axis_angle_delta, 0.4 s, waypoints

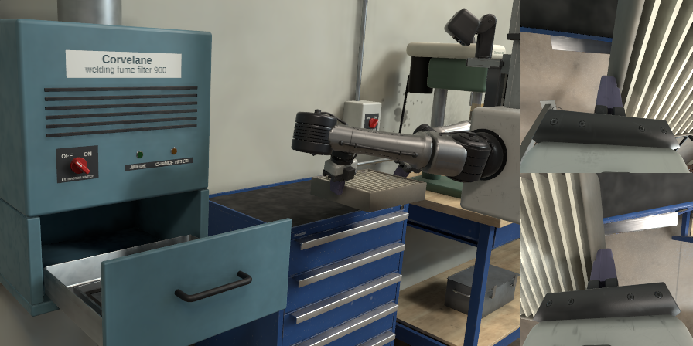R 468 -87 134, 44 17 -88, 9 -99 -14, 0. L 465 224 134, 26 -15 -95, -2 -99 15, 0. Base. Camera -680 1451 550, 76 -61 -22, -62 -79 4

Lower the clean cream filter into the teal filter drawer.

right position: 0.0 0.5 3.6; rotation: 0.87 -0.34 0.35 0.8
left position: -0.1 -0.5 3.6; rotation: -0.95 -0.06 -0.31 0.8
base: 0.0 0.0 0.0
